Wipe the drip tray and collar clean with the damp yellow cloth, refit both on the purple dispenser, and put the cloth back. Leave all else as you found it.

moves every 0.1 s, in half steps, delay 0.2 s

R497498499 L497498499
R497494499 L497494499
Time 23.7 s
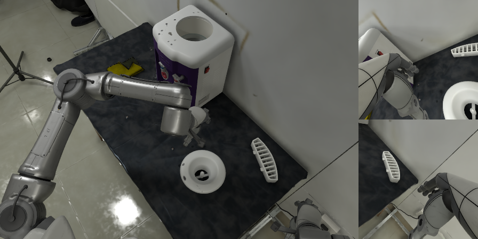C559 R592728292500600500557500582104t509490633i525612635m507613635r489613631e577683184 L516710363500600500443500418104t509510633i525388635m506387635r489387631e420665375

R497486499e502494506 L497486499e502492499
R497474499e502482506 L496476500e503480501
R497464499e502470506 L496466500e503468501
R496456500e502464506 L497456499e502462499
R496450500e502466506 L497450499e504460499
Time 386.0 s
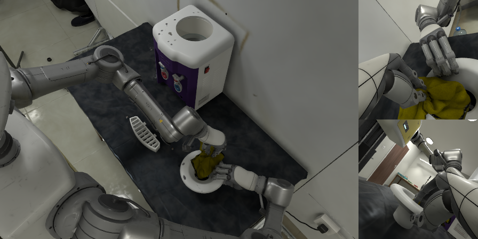C559 R538753336436572528434431528016t516534633i525567636m507566636r488570632e546688262 L531743360501600500400501510003t516463635i526447635m505440636r488447632e432677414

Rt504533486 L435502489t505462482
Rt504533486r500494498 L440502479t505462482
Rt504533486 L445502470t505462482
Rt504533486 L449502460t505462482
Rt504533486 L455502453t505462482
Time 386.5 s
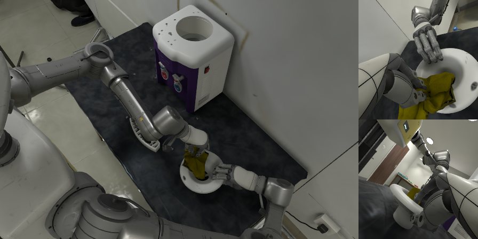C559 R538753336437572528434431528016t516534633i526567636m507566636r489571632e546688262 L515743357501600500400501509003t516463635i526447635m505440636r488447632e423682420

Rt504533486 L466502447t505462482
Rt504533486 L474502441t505462482
Rt504534486 L484502438t505462482
Rt504534486 L496502437t505462482
Rt504534486 L508502439t505462482
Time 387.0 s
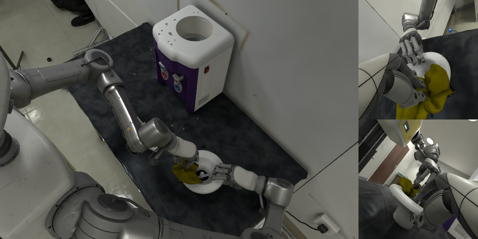C559 R538753336437572528434431528016t516534633i526566636m507566636r489571632e546688263 L506744344501600500400501509003t516463635i526447635m505440636r488448632e425688414

Rt504534486 L517502441t505462482
Rt504534486 L526500447t505462482
Rt504534486r500494498 L535500452t505462482
Rt504534486 L544500459t505462482
Rt504534486 L549500467t505462482
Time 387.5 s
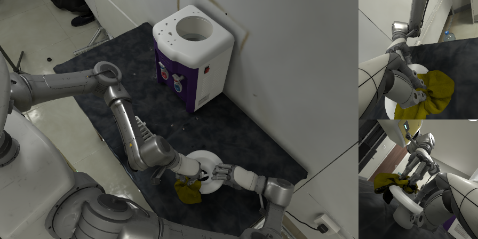C559 R538753336437572528434431528016t516534634i526566636m507566636r489571632e546688263 L511744328500600500400500509003t516463635i526447635m505440636r488448631e435691402

Rt504534486 L541500479t505462482
Rt504534486 L522500491t505462482
Rt504534486 L494500502t505462482
Rt504534486 L467500513t505462482
Rt504534486r500495499 L450502526t505462482
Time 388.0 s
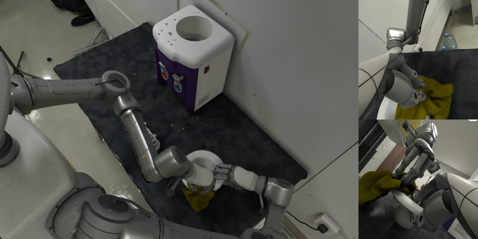C559 R538753336436572528434431528016t516534634i526566636m507565636r489570631e546688263 L520744322500600500400500510003t516463635i526447635m505440636r488448631e440691396

Rt504534486 L446502537t505462482
Rt504534486 L453502545t505462482
Rt504534486 L462504550t505462482
Rt504534486 L471502557t505462482
Rt504534486 L481502561t505462482
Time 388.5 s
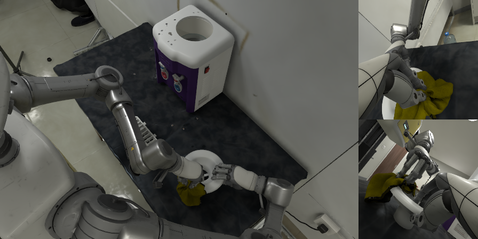C559 R538753336437572528434431528016t516534634i526566636m507566636r489571632e546688262 L509744331501600500400501510003t516463635i526447635m505440636r488448631e430693407

Rt504534486 L491504564t505462482
Rt504534486 L501502562t505462482
Rt504534486 L509502559t505462482
Rt504534486 L517502553t505462482
Rt504534486 L516502539t505462482
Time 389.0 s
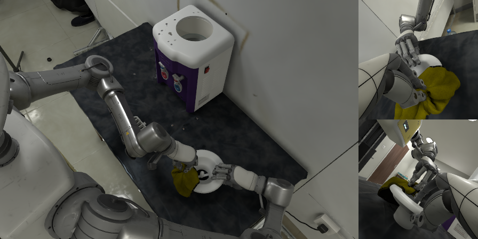C559 R538753336437572528434431529016t516534634i526567636m507566636r489570632e546688262 L507744348501600500400501510003t516463635i526447635m505440636r488448631e421690416

Rt504534486 L506502521t505462482
Rt504533486 L500502506t505462482
Rt504533486 Lt505462482
Rt504534486 Lt505462482
Rt504534486 Lt505462482
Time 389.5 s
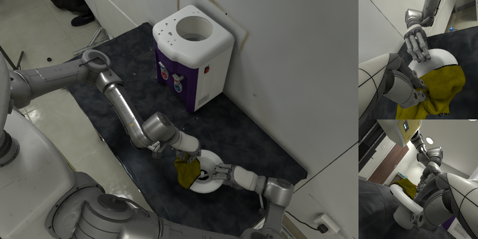C559 R538753336437572528434431529016t516534634i526567636m507566636r489570632e546688262 L510744353500600500400500510003t516463635i526447635m505440636r488448631e421688418

Rt504534486 Lt505462482
Rt504534486 Lt505462482
Rt505534486 Lt505462482
Rt505534486 L498498501t505462482
Rt505534486 L497482499t505462482
Rt505534486 L497460499t505462482
Rt505534486 L488432509t505462482
Rt505534486 L473410524t505462482
Rt505534486 L452420541t505462482e468442549
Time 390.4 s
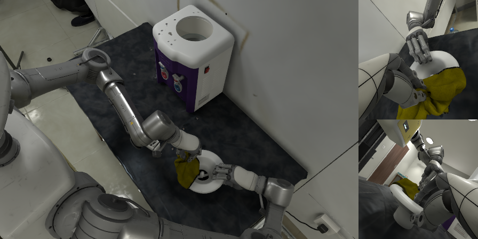C559 R539753336437572528434431529016t516534634i526567636m507566636r489570632e546688262 L509738353500600500400500510003t516463635i526447635m505440636r488448631e421684420

Rt505534486 L433448559t505462482e441452556
Rt505534486 L434472561t505462482
Rt505534486 L448484547t505462482
Rt505534486 L468490528t505462482
Rt505534486 Lt505462482
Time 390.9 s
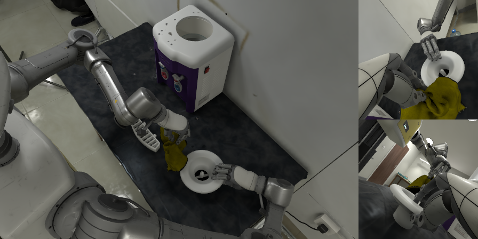C559 R538753336437572528434431529016t516534634i526567636m507566636r489571632e546688263 L495723367501600500400501509003t516463635i526447635m505440636r488448631e406674433

Rt505534486 Lt505462482
Rt505534486 Lt505462482
Rt505534486 Lt505462482
Rt505534486 Lt505462482
Rt505534486 L496498501t505462482
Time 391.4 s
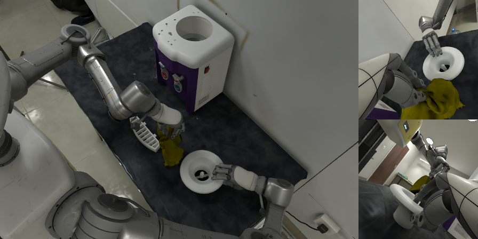C559 R538753336436572528434431528016t516534634i526567636m507566636r489571632e546688263 L494722368500600500400500510003t516463635i526447635m505440636r488448631e405673434

Rt505534486 L496498501t505462482
Rt505534486 Lt505462482
Rt505534486 L496498500t505462482
Rt505534486 Lt505462482
Rt505534486 Lt505462482
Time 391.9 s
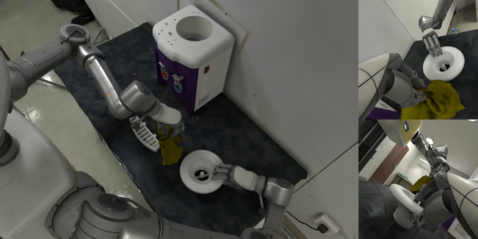C559 R538753336436572528434431528016t516534634i526567636m507566636r489571632e546688263 L493722368500600500400500510003t516463635i526447635m505440636r488448631e404673434

Rt505534486 Lt505462482
Rt505534486 Lt505462482
Rt505534486 Lt505462482
Rt505534486 Lt505462482
Rt505534486 Lt505462482
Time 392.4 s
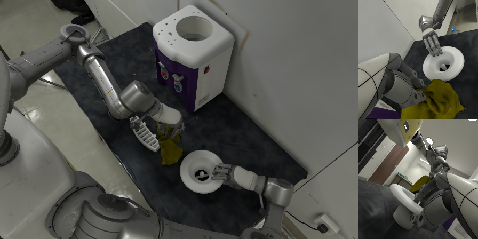C559 R538753336436572528434431528016t516534634i526567636m507566636r489571632e546688263 L493722368500600500400500509003t516463635i526447635m505440636r488448631e404673434

Rt505534486 Lt505462482
Rt505534486 Lt505462482
Rt505534486 Lt505462482
Rt505534486 Lt505462482
Rt505534486 Lt505462482
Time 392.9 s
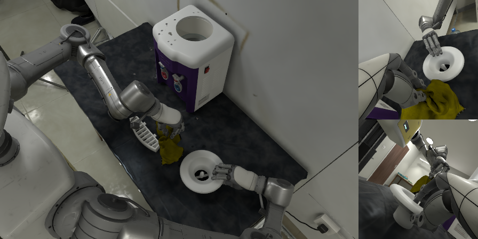C559 R538753336436572528434431528016t516534634i526567636m507566636r489571632e546688263 L493722368500600500400500510003t516463635i526447635m505440636r488448631e404673434

Rt505534486 Lt505462482
Rt505534486 L503500486500504500500t505462482
Rt505534486 L512502465500510500500t505462482
Rt505534486 L523504439500518500500t505462482
Rt505534485 L534506418500524500500t505462482
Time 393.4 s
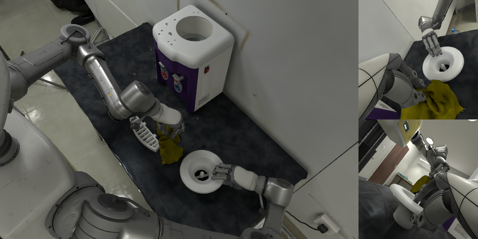C559 R538753336437572528434431528016t516534634i526567636m507566636r489571632e546688263 L495723365500600500401500513003t516463635i526447635m505440636r488448631e407673433

Rt505534485 L539506403500528500500t505462482
Rt505534486 L541506397500532500500t505462482e582492448
Rt505534486 L541506397500532500500t505462482e581488444
Rt505534486 L539506403499530498500t505462482e572492443
Rt505534485 L531510421499526498500t505462482
